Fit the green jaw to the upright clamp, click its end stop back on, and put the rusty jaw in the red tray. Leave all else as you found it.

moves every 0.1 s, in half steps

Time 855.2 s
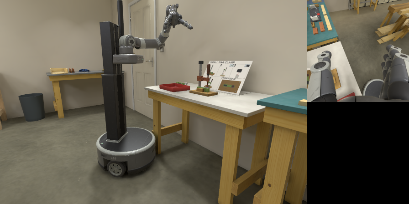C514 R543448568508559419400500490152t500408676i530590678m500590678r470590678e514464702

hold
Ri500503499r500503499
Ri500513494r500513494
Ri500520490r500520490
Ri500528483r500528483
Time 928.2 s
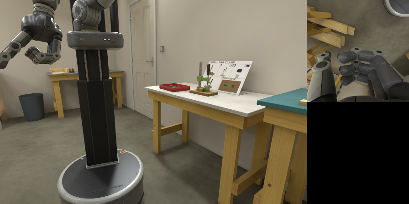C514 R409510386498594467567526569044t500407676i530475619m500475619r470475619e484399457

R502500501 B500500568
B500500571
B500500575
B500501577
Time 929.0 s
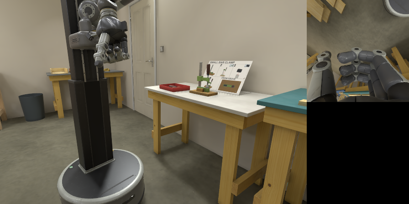C514 R467510403513594470529526592044t500407676i530475619m500475619r470475619e501399500

B499501584
R500500500 B499501584
B500501584
B500501583
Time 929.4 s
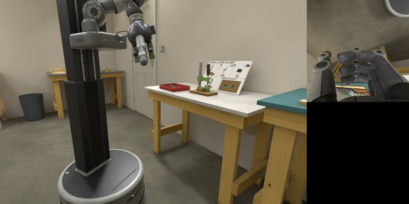C514 R494510423520594474503526597044t500407676i530475619m500475619r470475619e502399525

B500501581
B500501579
B499501576
B499501574
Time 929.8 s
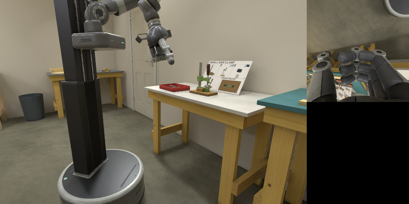C514 R514510447526594480480526595044t500407676i530475619m500475619r470475619e497399549

B500501571
B500501567
R500500498 B499501562
B499501558
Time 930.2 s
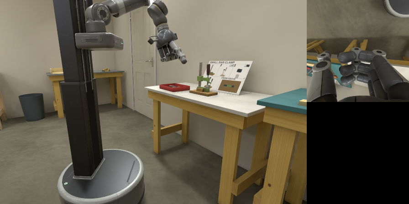C514 R525510472529594486461526588044t500407676i530475619m500475619r470475619e488399567

B499501554
B500501549
B500501544
R500500498 B499501538
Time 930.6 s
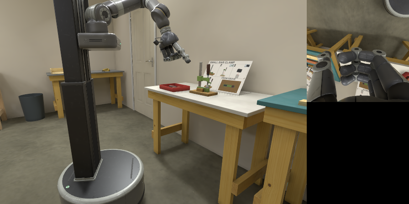C514 R531510491531594490448526581044t500407676i530475619m500475619r470475619e479399580

B499501532
B500501527
B500501521
B499501514
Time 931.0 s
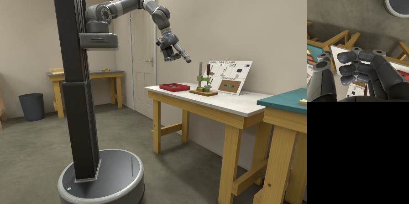C514 R532510502532594493441526576044t500407676i530475619m500475619r470475619e473399586

R498500498502502500500 B499501508
hold
R502500498500500500500
hold
